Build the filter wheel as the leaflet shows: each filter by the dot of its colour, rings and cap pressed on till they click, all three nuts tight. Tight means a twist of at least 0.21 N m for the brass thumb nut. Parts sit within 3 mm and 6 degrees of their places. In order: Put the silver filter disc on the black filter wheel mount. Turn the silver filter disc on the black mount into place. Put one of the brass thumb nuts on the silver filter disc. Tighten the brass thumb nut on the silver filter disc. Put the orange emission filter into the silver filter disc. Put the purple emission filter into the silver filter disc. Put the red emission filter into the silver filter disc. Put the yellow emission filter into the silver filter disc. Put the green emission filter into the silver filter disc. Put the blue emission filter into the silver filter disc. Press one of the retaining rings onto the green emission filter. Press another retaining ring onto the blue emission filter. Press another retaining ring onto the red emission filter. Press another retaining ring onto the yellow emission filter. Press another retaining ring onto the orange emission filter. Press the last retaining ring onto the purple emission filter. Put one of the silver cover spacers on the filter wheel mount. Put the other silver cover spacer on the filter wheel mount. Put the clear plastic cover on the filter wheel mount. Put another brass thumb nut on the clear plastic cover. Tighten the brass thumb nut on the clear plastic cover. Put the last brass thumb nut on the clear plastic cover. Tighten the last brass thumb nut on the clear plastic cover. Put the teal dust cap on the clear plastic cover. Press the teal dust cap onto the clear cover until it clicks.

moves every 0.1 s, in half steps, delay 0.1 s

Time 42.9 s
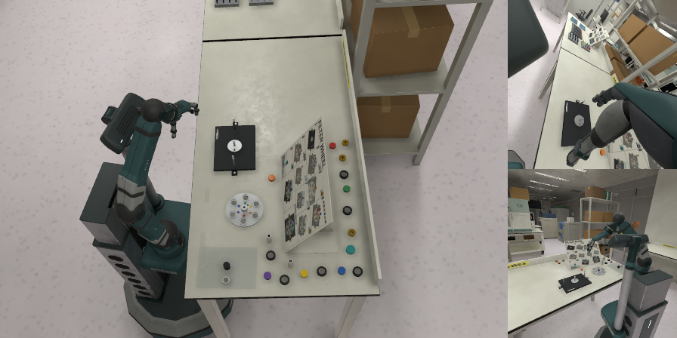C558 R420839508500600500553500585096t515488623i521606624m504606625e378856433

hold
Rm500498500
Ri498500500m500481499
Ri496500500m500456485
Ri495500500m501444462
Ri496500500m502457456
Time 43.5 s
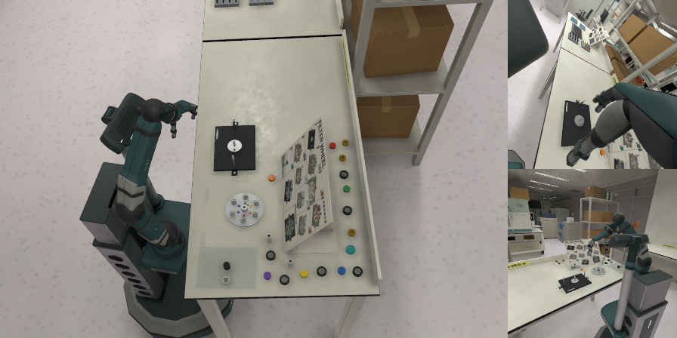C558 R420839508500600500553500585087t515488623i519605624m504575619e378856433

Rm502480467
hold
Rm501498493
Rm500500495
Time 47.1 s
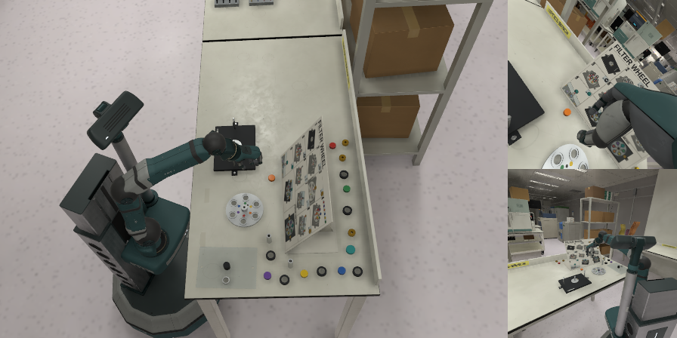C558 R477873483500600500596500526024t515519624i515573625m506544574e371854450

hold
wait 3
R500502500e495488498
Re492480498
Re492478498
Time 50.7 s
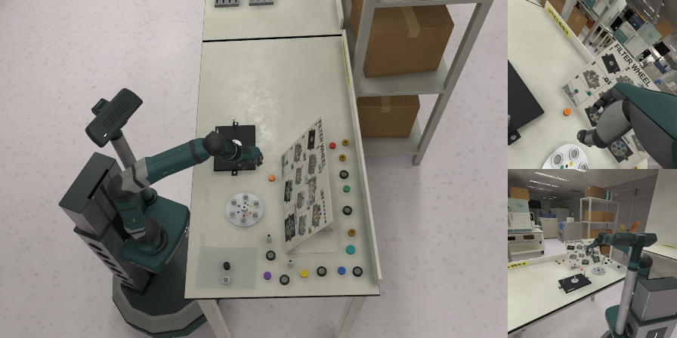C558 R478873483500600500596500526024t515520624i515574625m506543574e370851450

Re492470498
Re489470497
Re489470497
Re489470497
Re489470497
Re489470497
Re489470497
Re489470497
Re489470497
Re489470497
Re489470497
Re489470497
Re489470497
Re489470497
Re489470497
Re489470497
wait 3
R500496500
R500486500e500486500
R500476500e500474500
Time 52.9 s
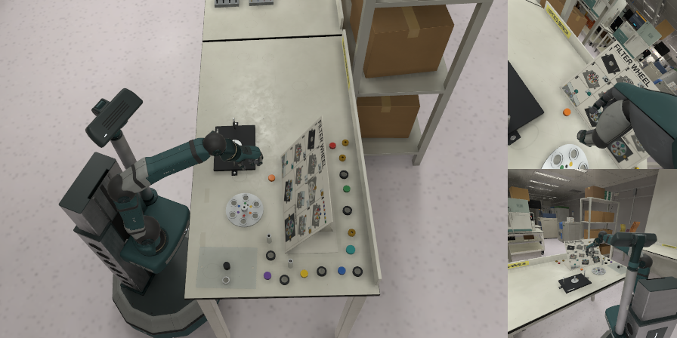C558 R478872483500600500596500526024t515520624i515574625m506543574e370851450

R500468500e497464499
R500462500e500460500
R500452500e500456500
R500444500e503456501
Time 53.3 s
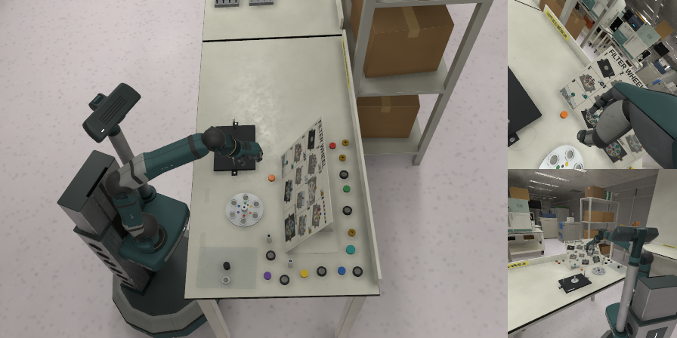C558 R478865483500600500596500526024t515520624i515574625m506543574e370844450

R500446500e503456501
R500454500e500456500
R500456500e500456500
R500454500e500456500
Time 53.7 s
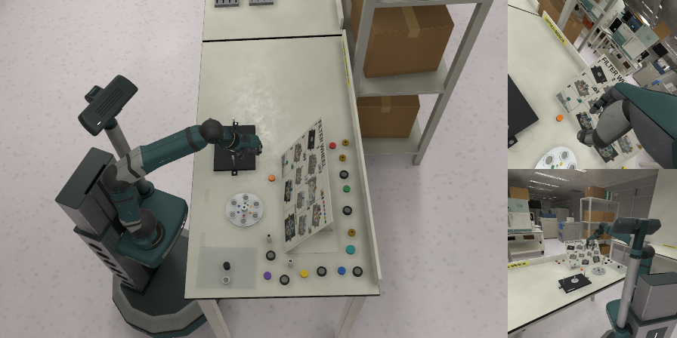C558 R478854483500600500596500526024t515520624i515574625m506543574e371835450

R500458500e500456500
R500458500e500458500
R500458500e500458500
R500456500e500458500
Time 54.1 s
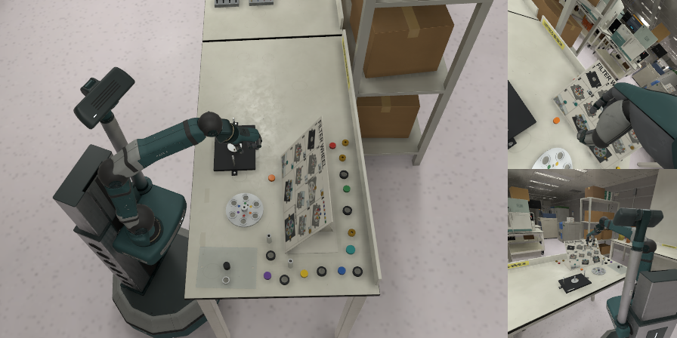C558 R478845483500600500596500526024t515520624i515574625m506543574e371825450

R500458500e500458500
R499460498e497458499
R499460498e500458500
R500458500e500458500
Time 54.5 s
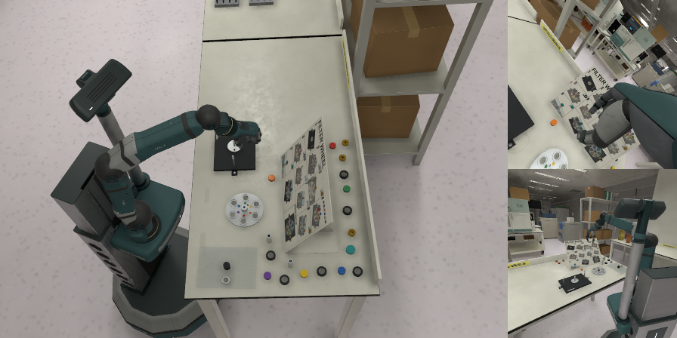C558 R478836483500600500596500526024t515520624i515574625m506543574e371817450

R500458500e500458500
R500458500e500458500
R500458500e500458500
R500458500e500458500
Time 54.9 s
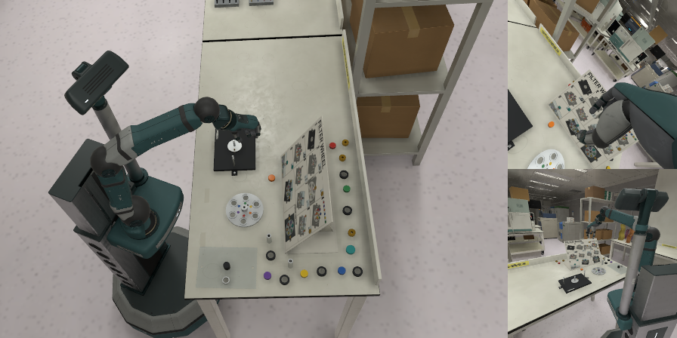C558 R478827483500600500596500526024t515520624i515574625m506543574e371808450

R500460500e500458500
R500458500e500458500
R500458500e500458500
R500458500e500458500
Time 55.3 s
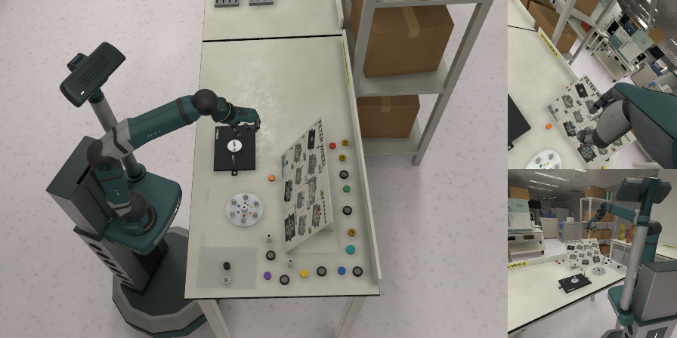C558 R478818483500600500596500526024t515520624i515574625m506543574e371799450

R500460500e500458500
R500462500e497458499
R500470500e495458498
R500480500e495470498
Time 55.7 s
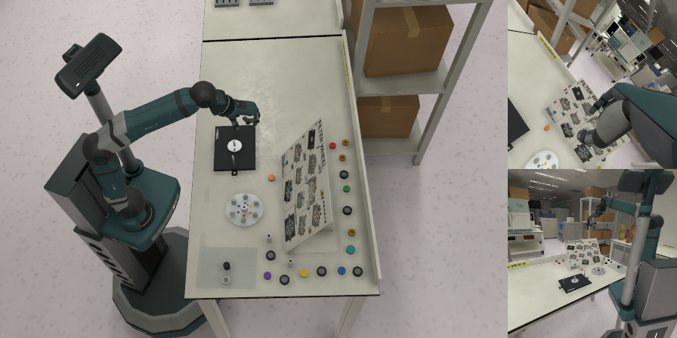C558 R478810483500600500596500526024t515520624i515574625m506543574e370788450

R499490498e497486499
hold
R500498500
hold
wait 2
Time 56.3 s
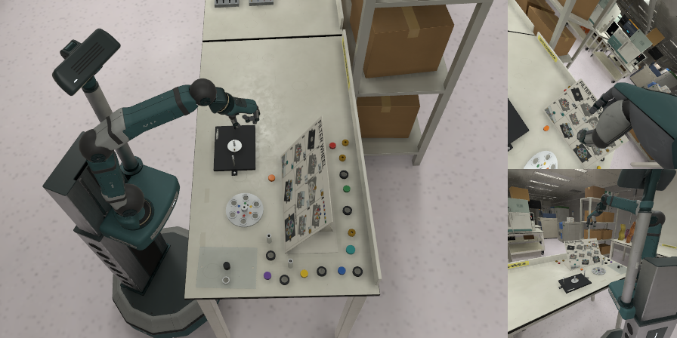C558 R478808483500600500596500526024t515520624i515574625m506543574e370786450

R500496500
R500488500e500490500
R500480500e500480500
R500472500e497470499
R500464500e500462500
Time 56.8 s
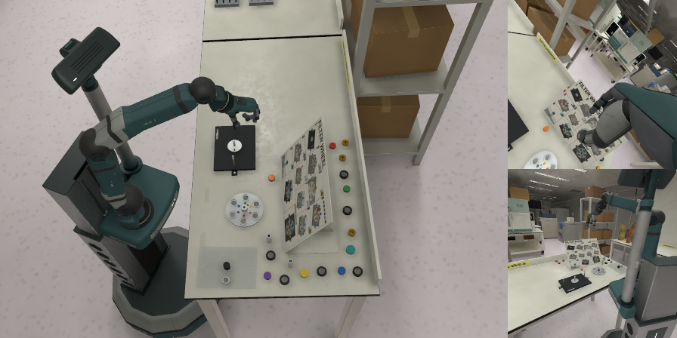C558 R478806483500600500596500526024t515520624i515574625m506543574e370784450

R500454500e500456500
R499446498e503456501
R499446498e503458501
R500452500e503458501
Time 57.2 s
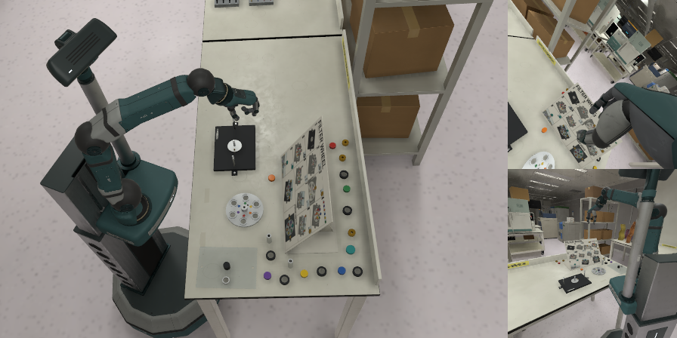C558 R478797483500600500596500526024t515520624i515574625m506543574e370776450

R500458500e500458500
R500458500e500458500
R500460500e500458500
R500458500e500458500
